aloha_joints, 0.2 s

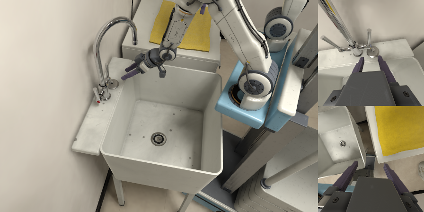R joints -7 0 116 0 64 7, 592 -146 1162, 0 0 -100, 0 -100 0, 80. L joints 0 38 129 23 -33 -8, 777 235 962, 68 21 -70, 28 -96 -1, 42. Torso joints 770. Camera 342 811 1671, 25 -55 -79, -87 -48 6
[-0.003, 0.660, 2.251, 0.400, -0.580, -0.143, 0.52, -0.126, 0.000, 2.016, -0.001, 1.125, 0.127, 1.00, 0.770]

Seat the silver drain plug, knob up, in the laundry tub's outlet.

[0.002, 0.814, 2.099, 0.407, -0.589, -0.124, 0.52, -0.126, 0.000, 2.016, 0.000, 1.126, 0.126, 1.00, 0.770]
